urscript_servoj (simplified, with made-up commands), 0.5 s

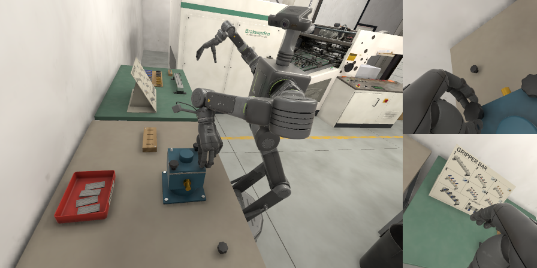R joints 131 91 -93 125 -89 91 -146, 332 -385 365, 0 0 -100, 100 0 0, 96, tips 15 -12 123, 21 106 124, 4 106 125, -13 107 122, -28 104 102. L joints 121 68 -128 121 81 -111 159, 321 415 186, 0 0 -100, 35 -94 0, 23, tips 16 -27 124, 24 -65 125, 6 -66 125, -10 -42 56, -22 -42 51. Torso joints 390. Base. Camera 373 945 641, -5 -84 -54, -99 -2 13
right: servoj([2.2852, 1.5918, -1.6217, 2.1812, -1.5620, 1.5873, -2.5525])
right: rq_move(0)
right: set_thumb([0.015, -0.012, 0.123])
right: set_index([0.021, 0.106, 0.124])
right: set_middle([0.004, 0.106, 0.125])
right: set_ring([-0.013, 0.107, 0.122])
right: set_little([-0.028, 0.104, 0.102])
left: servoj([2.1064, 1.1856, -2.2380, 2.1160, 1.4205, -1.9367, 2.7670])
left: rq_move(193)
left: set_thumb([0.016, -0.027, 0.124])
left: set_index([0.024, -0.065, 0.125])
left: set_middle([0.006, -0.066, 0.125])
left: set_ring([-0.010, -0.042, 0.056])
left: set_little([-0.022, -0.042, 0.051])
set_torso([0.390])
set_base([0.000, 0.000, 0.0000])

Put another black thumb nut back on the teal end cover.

right: servoj([2.2859, 1.5919, -1.6209, 2.1822, -1.5614, 1.5883, -2.5517])
left: servoj([2.1433, 1.3122, -2.2503, 2.2773, 1.1661, -1.8700, 2.3753])
left: rq_move(232)
left: set_thumb([0.017, -0.048, 0.117])
left: set_index([0.021, -0.052, 0.121])
left: set_middle([0.006, -0.057, 0.121])
left: set_ring([-0.011, -0.043, 0.055])
left: set_little([-0.021, -0.041, 0.052])
